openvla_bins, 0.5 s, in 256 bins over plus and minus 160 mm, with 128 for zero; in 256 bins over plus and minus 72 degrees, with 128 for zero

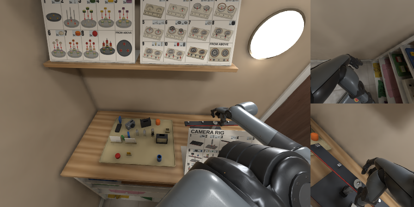R 402 111 770, -2 76 65, -13 -65 75, 23, tips 17 19 108, 26 74 109, 6 44 74, -13 40 67. L -358 777 525, 41 -1 91, 81 -46 -37, 96, tips 17 13 122, 29 -106 123, 6 -107 125, -18 -107 121. Base. Head -40 42. Camera 1655, 0 -74 -67

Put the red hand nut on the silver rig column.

128 126 126 128 128 128 76 128 124 134 128 134 136 128 129 138 128 128 128 128 128 128 128 128 128 255 128 128 128 128 128 128 128 128 128 128 128 128 128 128 128 128 128
